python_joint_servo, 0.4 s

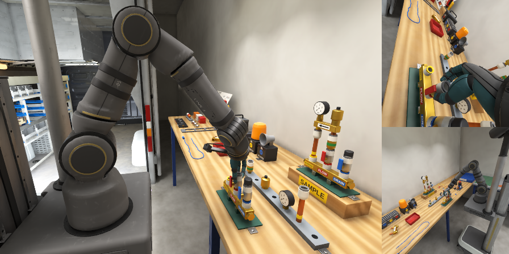R joints -10 19 -7 123 73 28 -107, 461 104 114, 1 0 -100, 69 72 0, 30, tips 13 18 105, 20 59 105, 5 60 105. Torso joints 586. Base. Camera 195 -430 447, 19 94 -27, 98 -20 -1
arm.servo_j([-0.170, 0.330, -0.124, 2.143, 1.272, 0.481, -1.861])
arm.gripper.move(0.030)
arm.move_thumb(0.013, 0.018, 0.105)
arm.move_index(0.020, 0.059, 0.105)
arm.move_middle(0.005, 0.060, 0.105)
torso.move(0.586)
base.move(0.000, 0.000, 0.000)

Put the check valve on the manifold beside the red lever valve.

arm.servo_j([-0.258, 0.269, -0.165, 2.061, 1.040, 0.504, -1.546])
arm.gripper.move(0.040)
arm.move_thumb(0.013, 0.012, 0.105)
arm.move_index(0.020, 0.065, 0.105)
arm.move_middle(0.005, 0.066, 0.105)
